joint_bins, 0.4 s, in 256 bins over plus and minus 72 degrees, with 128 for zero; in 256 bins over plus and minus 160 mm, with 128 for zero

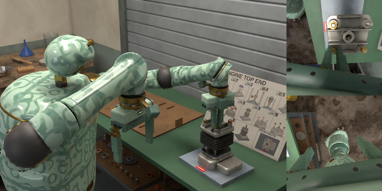R joints 144 49 -99 108 -103 133 -142, 399 -231 346, 0 0 -100, -44 -90 0, 110. L joints 99 32 -68 75 140 -143 -137, 581 222 208, 0 -1 -100, 82 57 -1, 12. Torso joints 281. Base. Camera 647 -1036 833, -24 89 -38, 97 25 -3

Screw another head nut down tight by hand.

128 128 128 128 128 128 128 255 136 130 114 129 127 143 173 61 128 128 128 128
